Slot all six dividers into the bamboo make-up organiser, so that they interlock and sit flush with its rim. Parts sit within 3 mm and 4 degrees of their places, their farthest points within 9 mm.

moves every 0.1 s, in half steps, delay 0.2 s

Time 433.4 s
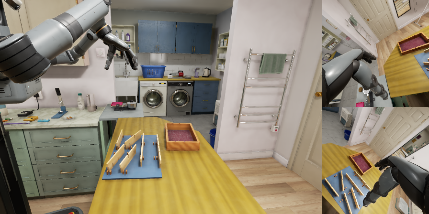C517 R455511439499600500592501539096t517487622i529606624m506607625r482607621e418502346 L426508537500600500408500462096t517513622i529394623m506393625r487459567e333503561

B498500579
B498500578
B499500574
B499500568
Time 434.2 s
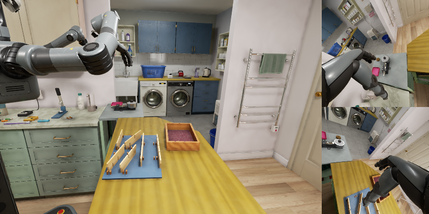C517 R438511494499600499567501574096t517487622i529606624m506607625r482607621e444501396 L371508571501600500432500427096t517513622i529394623m506393625r487459567e275503554

R504500499 B500500518
R506502498 L506500500 B501500504
B506500489
B515500474
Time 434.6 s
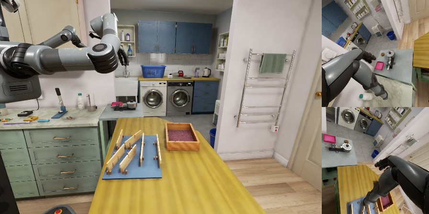C517 R432511503500600499561501579096t517487622i529606623m506607625r482607621e446501409 L360508575501600500438500421096t517513622i529394623m506393625r487459567e263503550

R506500498 L506500500 B525499459
R510504503 B534498446
L513506506 B540498437
B545497431
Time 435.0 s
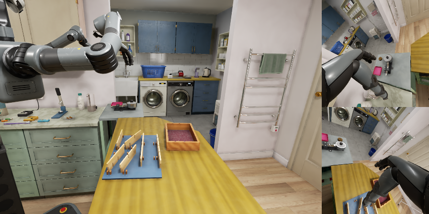C517 R442510498500600500568500574096t517487622i529606624m506607625r482607621e448501404 L376508576501600500432501427096t517513622i529394623m506393625r487459567e275503557

L506500498 B547497427
B547497427
R500498494 B545497432
B540497438
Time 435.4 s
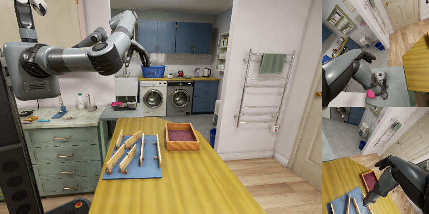C517 R469511485499600500581501558096t517487622i529606623m506607625r482607621e453501392 L420509575500600500418500443096t517513622i529394623m506393625r487459567e315503577

B534498448
L493498498 B527498461
R492496501 B518499476
L489496500 B507499490
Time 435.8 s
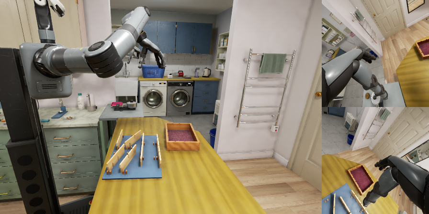C517 R488511469499600500590501543096t517487622i529606623m506607625r482607621e455501379 L457509566500600500409500458096t517513622i529394623m506393625r487459567e355503587

R488496503 L488496503 B500499495
B498499488
B498499476
B498499464
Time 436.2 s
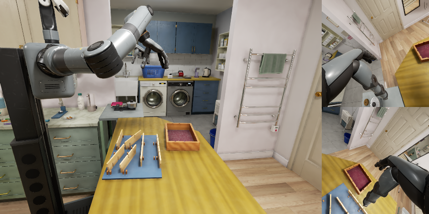C517 R490511466499600500592501539096t517487622i529606623m506607625r482607621e456501377 L462508564500600500408500461096t517513622i529394623m506393625r487459567e365503589

R510504494 L510500494 B497499454
R506502493 L508500493 B496500446
B495500440
B495500434
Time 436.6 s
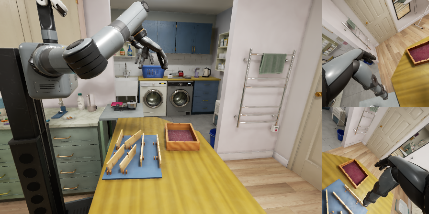C517 R489511450499600500596501529096t517487622i529606623m506607625r482607621e447501367 L472508551500600500404500472096t517513622i529394623m506393625r487459567e375503587

B494500429
R499500498 B494500423
B494500419
B494500417
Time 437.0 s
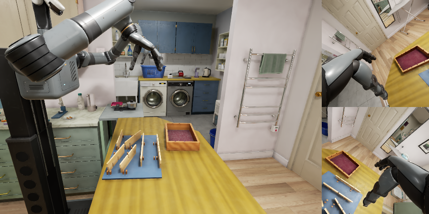C517 R481510419499600500600501507096t517487622i529606623m506607625r482607621e419501346 L487508521501600500400501494096t517513622i529394623m506393625r487459567e404503577

B493500416
L497498499 B493500417
B493500418
B493500422
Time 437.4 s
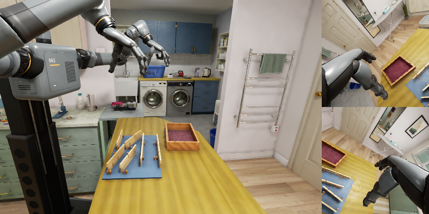C517 R468511391499600500599501486096t517487622i529606623m506607625r482607621e396501335 L495508490500600500401500515096t517513622i529394623m506393625r487459567e423503565

B494500426
B495500432
B495500439
R501500502 L499500503 B495499447
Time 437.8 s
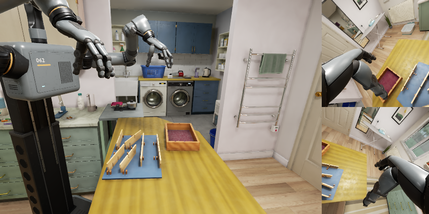C517 R447511367500600501593501464096t517487622i529606623m506607625r482607621e364501328 L496508456500600500407500537096t517513622i529394623m506393625r487459567e443503545

B496499455
R500498504 B497499464
L501500504 B498499475
R505500502 B498499485
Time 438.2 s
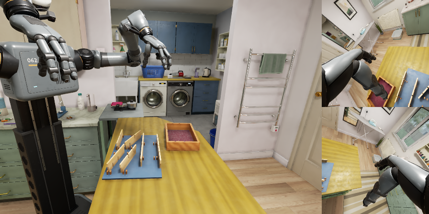C517 R429511352500600501586501449096t517487622i529606623m506607625r482607621e337501328 L492508433500600500415500552096t517513622i529394623m506393625r487459567e456503526

L504500505
hold
hold
hold
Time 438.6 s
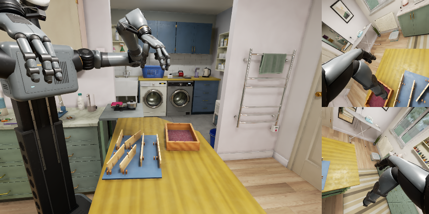C517 R426511350500600501584501446096t517487622i529606623m506607625r482607621e333501328 L491508429500600500416500554096t517513622i529394623m506393625r487459567e457503524

L499500498
hold
R500500500
hold
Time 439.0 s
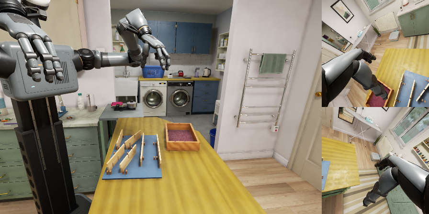C517 R426511350500600501585501447096t517487622i529606623m506607625r482607621e334501328 L491508430500600500416500554096t517513622i529394623m506393625r487459567e457503524

hold
hold
L495514498500498500500t500497501i500503501m500503500 B500500500
L488530496t500492502i499508501m500509500
L481554495499496498500t500488502i499511501m500512500
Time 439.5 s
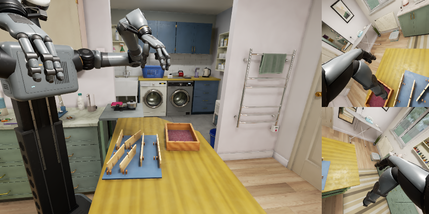C517 R427511351500600501585501447096t517487622i529606623m506607625r482607621e334501328 L491508430500600500416500554096t517513622i529394623m506393625r487459567e457503524

L476570492499492498500t500490501i499512500m500512500
L473580491499492498500t500489500i499511500m500512500
L473580491499492498500t500491500i499511500m500512500
L470582490499492498500t500490500i499512500m500512500
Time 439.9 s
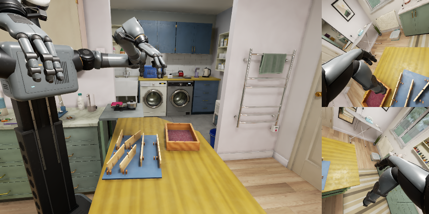C517 R427511351500600501585501447096t517487622i529606623m506607625r482607621e334501328 L487521428501600499414502550076t517500624i528408625m506407625r487459567e456508527

L470582490499492498500t500490500i499511500m500512500
L470582490499492498500t500491500i499512500m500512500
L471580492499492498500t500491500i499512500m500512500
L471582492499492498500t500491500i499513500m500512500
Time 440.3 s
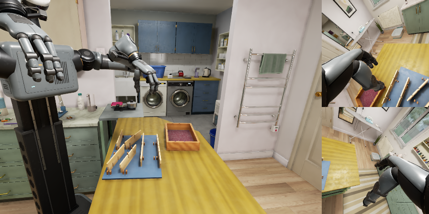C517 R427511351500600501585501447096t517487622i529606623m506607625r482607621e334501328 L482536426503600499411503546053t517490624i526421625m506420625r487459567e455514527

L473582491499492498500t500490500i499506500m500505500e495536493
L472582489499492498500t500489500i500505500m500505500e494538491
L470582490499492498500t500497499i500503499m500503499e493542488
L471580492499492498500t501489497i499509498m500509498r500500498
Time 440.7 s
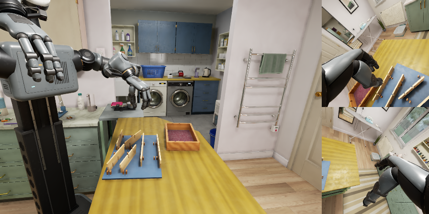C517 R427511351500600501585501447096t517487622i529606623m506607625r482607621e334501328 L476554425504600498408505540027t517479624i525435625m506434625r487459567e453522526

L473580491499492498500t500496500i500501500m500502500r500501500
L473580491499494498500t500493498i500502499m500502499r500500499
L476578492499494498500t501485496i500505498m500506498r500500497
L478576494499494498500t500501500i500499500m500499500r500500501
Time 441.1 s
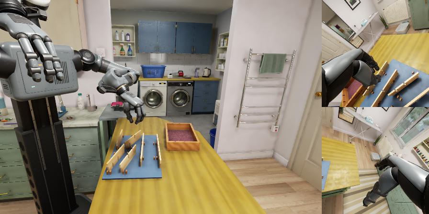C517 R427511351500600501585501447096t517487622i529606623m506607625r482607621e334501328 L470572422506600498406506534011t518469623i525441624m506440624r487460566e452532524

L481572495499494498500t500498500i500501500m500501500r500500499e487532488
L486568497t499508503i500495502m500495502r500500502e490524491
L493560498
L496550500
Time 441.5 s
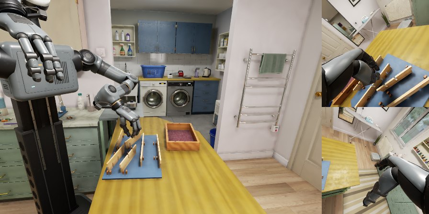C517 R427511351500600501585501447096t517487622i529606623m506607625r482607621e334501328 L465588421507600498405507530006t518464622i525441623m506441623r487460566e448540521

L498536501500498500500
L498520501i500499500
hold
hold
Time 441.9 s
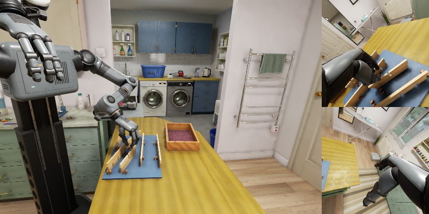C517 R427511351500600501585501447096t517487622i529606623m506607625r482607621e334501328 L464599420507600498405508529013t517468624i525438625m506438624r487460567e446545520

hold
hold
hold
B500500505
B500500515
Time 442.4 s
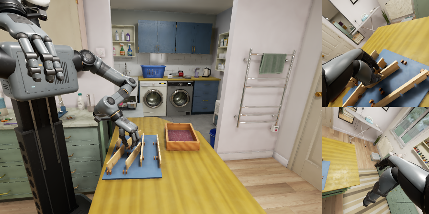C517 R427511351500600501585501447096t517487622i529606623m506607625r482607621e334501328 L464600421507600498405508529014t517468624i525438625m506438624r487460567e446545520

B499500524
B499500521
hold
hold
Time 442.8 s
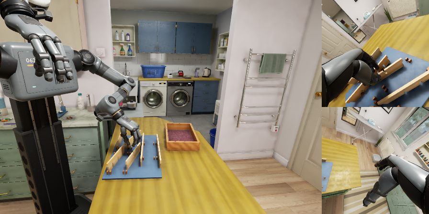C517 R432511355500600501587501451096t517487622i529606623m506607625r482607621e340502328 L465600427507600498403508524014t517468624i525438625m506438624r487460567e442545525

hold
hold
hold
hold
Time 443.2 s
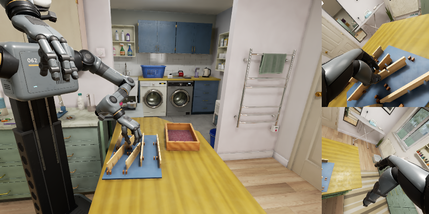C517 R432511355500600501587501451096t517487622i529606623m506607625r482607621e340501328 L465600427507600498403508524014t517468624i525438625m506438624r487460567e442545525

hold
hold
hold
B501500499
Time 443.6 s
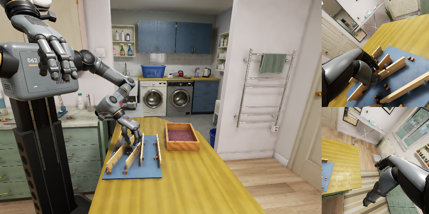C517 R432511355500600500587501451096t517487622i529606623m506607625r482607621e340501328 L465600427507600498403508524014t517468624i525438625m506438624r487460567e442545525

B507500491
B518500476
R503502497 L503502497 B526499466
B524499470
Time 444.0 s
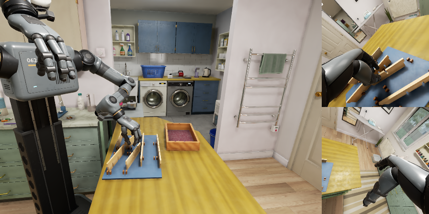C517 R431510353500600500586500449096t517487622i529606623m506607625r482607621e340502328 L466600424508600498404508526014t517468624i525438625m506438624r487460567e444545524

B513500487
R497498503 L497498503
hold
hold
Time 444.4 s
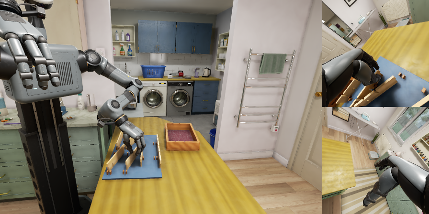C517 R432512340499600502582502443096t517487622i529606623m506607625r482607621e337502323 L472601409507600499406507532014t517468624i525438625m506438624r487460567e457545510

hold
hold
hold
hold
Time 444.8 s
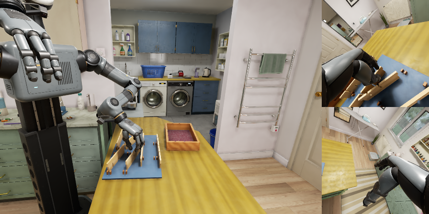C517 R430510344500600500583500444096t517487622i529606623m506607625r482607621e337501324 L470599412507600497406508532014t517468624i525438625m506438624r487460567e456545511

hold
hold
L490496513500498500500
L485498517500496500500
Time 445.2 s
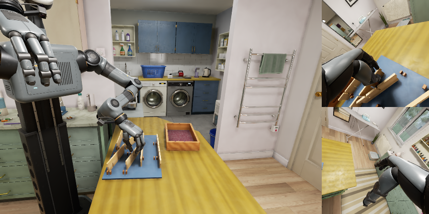C517 R430511342500600501582501443096t517487622i529606623m506607625r482607621e337501324 L470600411507600498406508532014t517468624i525438625m506438624r487460567e456545511

L481500518500496500500
L479498519500496500500
L485498517
hold
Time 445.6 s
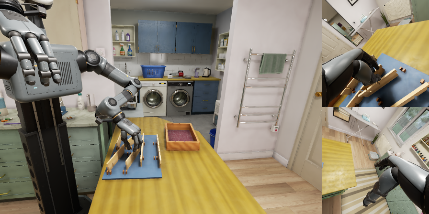C517 R431511342500600501582501443096t517487622i529606623m506607625r482607621e337501324 L467600414507600498405508530014t517468624i525438625m506438624r487460567e455545513

R500500500
hold
hold
hold
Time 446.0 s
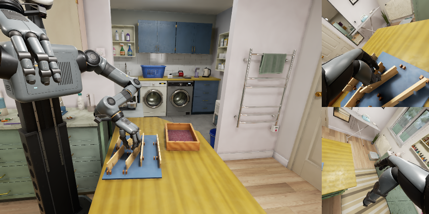C517 R430511343500600501582501443096t517487622i529606623m506607625r482607621e337501324 L466599416507600498405508529014t517468624i525438625m506438624r487460567e454545514

L500510500
L501522497
L501536497
L501544497
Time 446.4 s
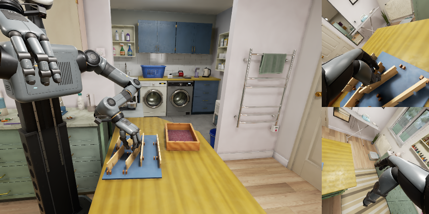C517 R430511342500600501582501443096t517487622i529606623m506607625r482607621e337501324 L466601416507600498405508529014t517468624i525438625m506438624r487460567e454546514

L499540498498502501500e497506497
L500528500
L500512500499500498500
L498504501
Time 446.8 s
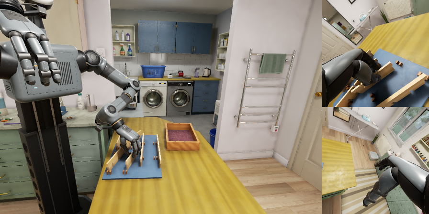C517 R430511342500600501582501443096t517487622i529606623m506607625r482607621e337502324 L466610415507600497405508530014t517468624i525438625m506438624r487460567e453548513

L500500500
hold
Lt500497500i500503500m500503500
Lt500494500i500505500m500505500
Li499505500m500505500
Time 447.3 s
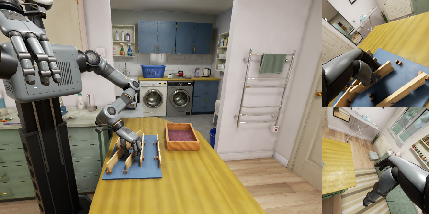C517 R430511342500600501582501443096t517487622i529606623m506607625r482607621e337502324 L466610415508600497405508530014t517468624i525438625m506438625r487460567e453549513

Lt500495500i499506500m500505500
Lt500495500i499506500m500505500
Lt500499500i500502500m500501500
Lt501487495i500506497m500505497r500500499
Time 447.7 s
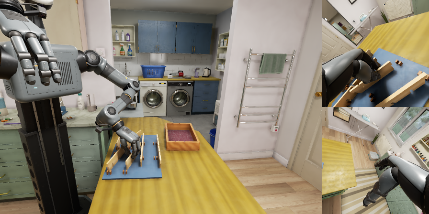C517 R430511342500600501582501443096t517487622i529606623m506607625r482607621e337502324 L466610415508600497405508530003t517463624i524443625m506444625r487460567e453549513

Lt503475489i499511495m500510494r500500497
Lt505468484i499516493m500514492
Li499516493r500500497
Li499517492m500515492r500500497
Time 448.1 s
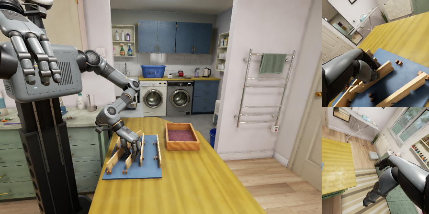C517 R430511342500600501582501443096t517487622i529606623m506607625r482607621e337502324 L466610415508600497405508530000t516461623i524444625m506445624r487460565e453548513

Lr500500497
L500496500r500500497
L500484500
L500470500r500499497
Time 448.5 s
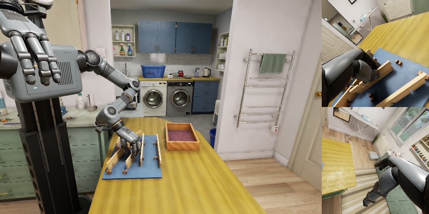C517 R430511342500600501582501443096t517487622i529606623m506607625r482607621e337502324 L466610415508600497405508530000t517461623i524444625m506445624r487460561e453549513

L500448500
L503432501
L507426506500496500500r500499499e517474504
L515430516500488500500e516472507
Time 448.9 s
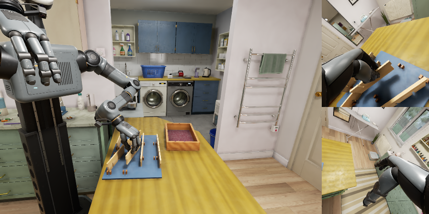C517 R430511342500600501582501443096t517487622i529606623m506607625r482607621e337502324 L466602415508600497405508530000t517460623i524444625m506445624r487459558e454547514

L539448539500472500500
L562470564501456502500
L577488582500446500500
L587496591502440499500e494484528
